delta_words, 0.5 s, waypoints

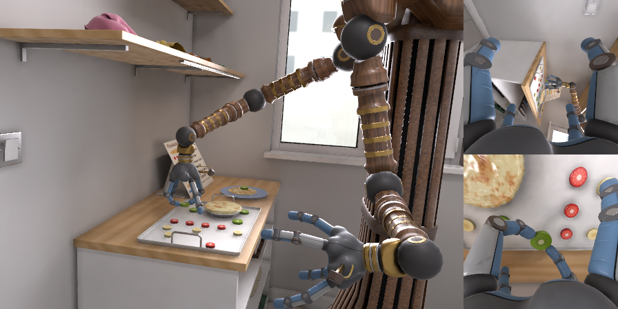R -171 454 1494, 1 100 -2, -83 0 -55, 38, tips 0 -28 163, 134 0 167, 0 29 163, -135 0 166. L 152 369 842, -83 25 49, -51 -67 -53, 195, tips 0 110 179, 110 0 179, 0 -110 179, -110 0 179. Base. Camera 512, 1 16 99, 100 -5 0

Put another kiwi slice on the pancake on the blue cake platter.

R up 12 tipaway 0 close 15t500502499i501500500m500497499r500500500 L right 0 tipaway 0m500500500 B500500500
